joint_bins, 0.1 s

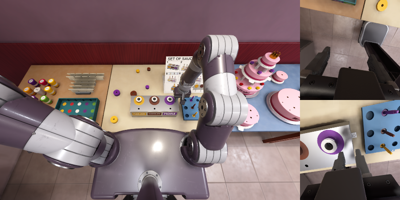R joints 1 30 30 106 0 14 -2, 391 -194 163, 0 0 -100, 1 -100 0, 28. L joints 71 -10 30 126 0 34 -71, 140 416 317, 0 -1 -100, 1 -100 1, 94. Torso joints 850. Base. Head 0 62. Camera 5 2 887, 47 0 -88, 0 -100 0

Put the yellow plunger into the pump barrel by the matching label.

143 128 131 130 132 122 109 76 128 128 128 128 128 128 128 255 128 128 128 128 128 128
